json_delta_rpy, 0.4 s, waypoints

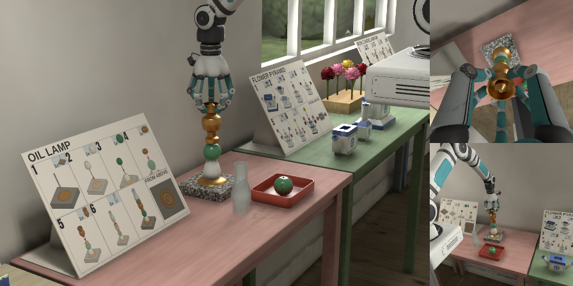R 683 -11 258, 0 0 -100, -98 -22 0, 49, tips 0 -33 146, 31 -11 146, 19 27 147, -19 27 146, -32 -11 147. Camera -245 1483 687, 50 -81 -29, -85 -52 -1

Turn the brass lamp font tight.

{"arm": {"position": {"x": -0.3, "y": 0.0, "z": 0.3}, "rotation": {"roll": 0.0, "pitch": -0.1, "yaw": 34.6}, "grip": 0.38, "thumb": {"thumb_x": 0.0, "thumb_y": -5.5, "thumb_z": 0.0}, "index": {"index_x": 6.1, "index_y": -1.5, "index_z": 0.0}, "middle": {"middle_x": 3.0, "middle_y": 3.9, "middle_z": 0.0}, "ring": {"ring_x": -3.0, "ring_y": 3.9, "ring_z": 0.0}, "little": {"little_x": -4.6, "little_y": -1.0, "little_z": 0.0}}}
